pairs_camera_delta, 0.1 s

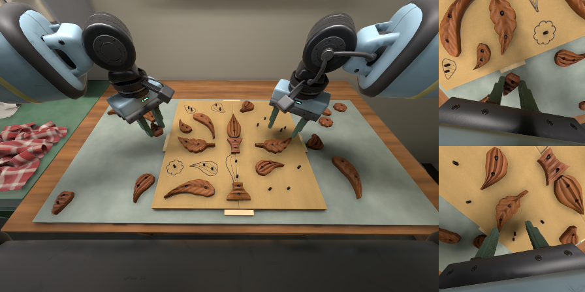R 180 -51 415, -1 57 82, -85 -43 29, 57. L -182 -51 414, 0 58 81, -58 66 -48, 30. Base. Head 0 55. Camera 385, 0 -57 -82

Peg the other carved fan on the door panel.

R: position x=+49 y=+5 z=-3 rotation rx=+0.0 ry=+5.7 rz=+8.2 | L: position x=+33 y=-43 z=+30 rotation rx=+0.5 ry=-1.4 rz=-2.0 grip=-30 | base forward=+0 left=+0 turn_left=+0.0
